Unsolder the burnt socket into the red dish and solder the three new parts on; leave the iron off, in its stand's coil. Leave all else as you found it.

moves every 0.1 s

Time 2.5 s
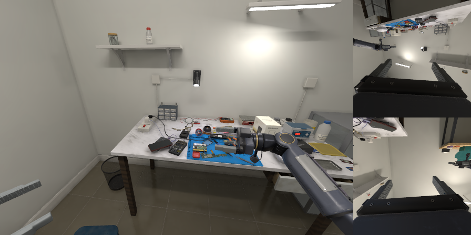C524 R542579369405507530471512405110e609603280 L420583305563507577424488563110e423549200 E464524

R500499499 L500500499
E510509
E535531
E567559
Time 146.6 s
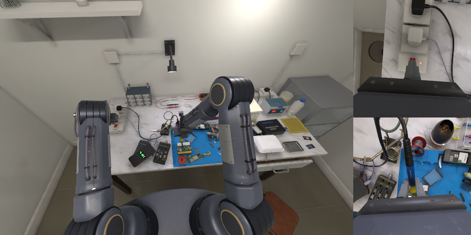C550 R505684371490594533596500528016e537560324 L388688397493594533599504511000e430585327 E494550

hold
hold
hold
hold
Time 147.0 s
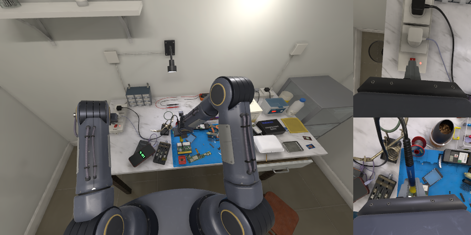C550 R505684371490594533596500528016e537560324 L388688397493594533599504511000e430585327 E494550

hold
hold
hold
hold
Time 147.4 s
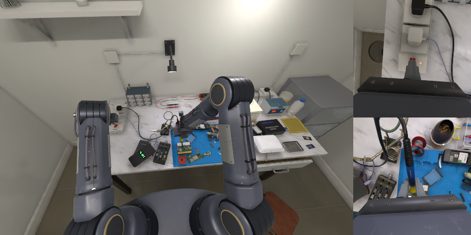C550 R505684371490594533596500528016e537560324 L388688397493594533599504511000e430585327 E494550

hold
hold
hold
hold
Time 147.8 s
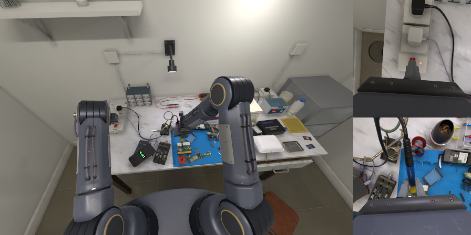C550 R505684371490594533596500528016e537560324 L388688397493594533599504511000e430585327 E494550

hold
R500500499
hold
hold
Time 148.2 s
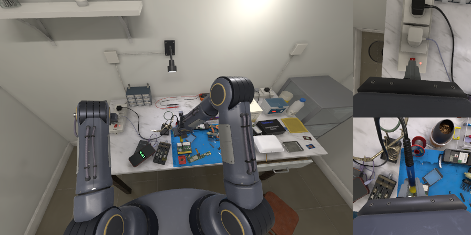C550 R505684371490594533596500528016e537560324 L388688397493594533599504511000e430585327 E494550

R501500500501500500500
hold
hold
hold
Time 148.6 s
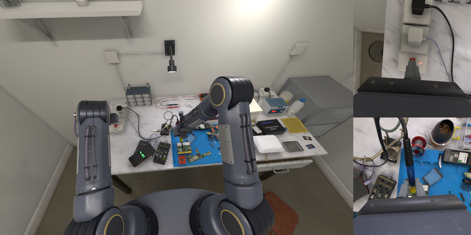C550 R505684371490594533596500528016e537560324 L388688397493594533599504511000e430585327 E494550

hold
hold
hold
hold
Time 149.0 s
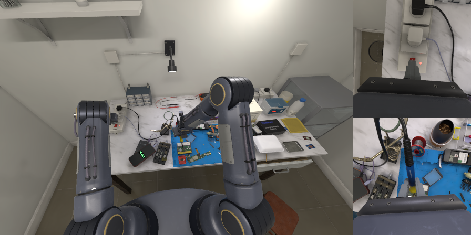C550 R505684371490594533596500528016e537560324 L388688397493594533599504511000e430585327 E494550

hold
hold
hold
hold
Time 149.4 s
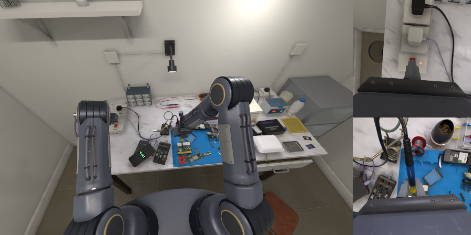C550 R505684371490594533596500528016e537560324 L388688397493594533599504511000e430585327 E494550

hold
hold
hold
hold
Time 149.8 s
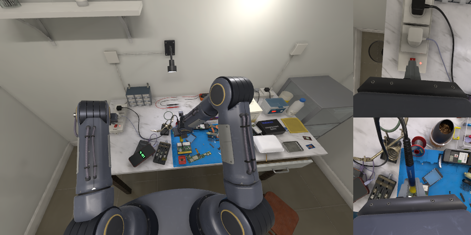C550 R505684371490594533596500528016e537560324 L388688397493594533599504511000e430585327 E494550

hold
hold
hold
hold
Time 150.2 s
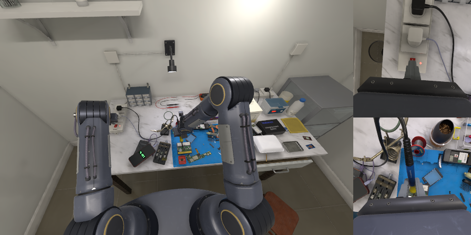C550 R505684371490594533596500528016e537560324 L388688397493594533599504511000e430585327 E494550

hold
hold
hold
hold
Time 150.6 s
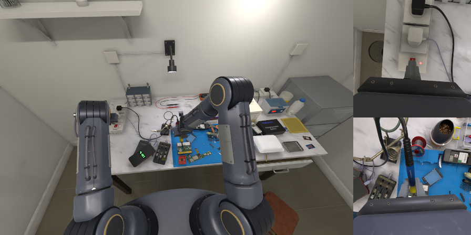C550 R505684371490594533596500528016e537560324 L388688397493594533599504511000e430585327 E494550

hold
hold
hold
hold
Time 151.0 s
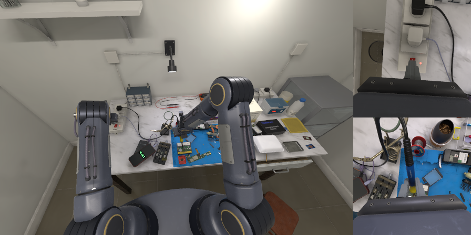C550 R505684371490594533596500528016e537560324 L388688397493594533599504511000e430585327 E494550

hold
hold
hold
hold
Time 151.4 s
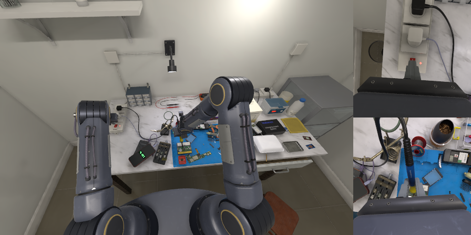C550 R505684371490594533596500528016e537560324 L388688397493594533599504511000e430585327 E494550

hold
hold
hold
hold
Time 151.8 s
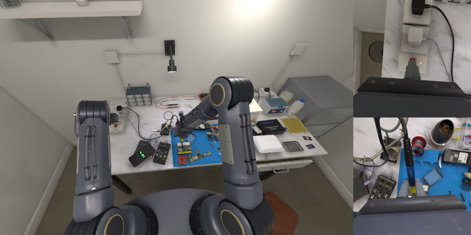C550 R505684371490594533596500528016e537560324 L388688397493594533599504511000e430585327 E494550

hold
hold
hold
hold
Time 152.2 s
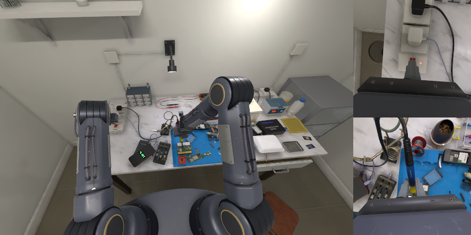C550 R505684371490594533596500528016e537560324 L388688397493594533599504511000e430585327 E494550

hold
hold
hold
hold
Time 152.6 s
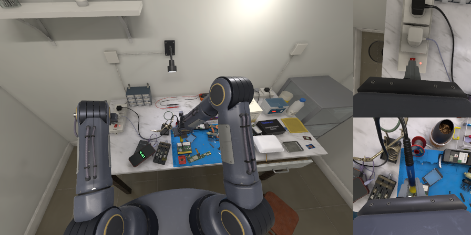C550 R505684371490594533596500528016e537560324 L388688397493594533599504511000e430585327 E494550

hold
hold
hold
hold
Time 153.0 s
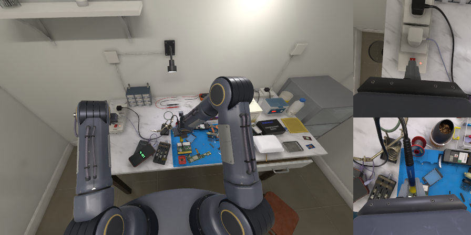C550 R505684371490594533596500528016e537560324 L388688397493594533599504511000e430585327 E494550

hold
hold
R500497501
R499495503
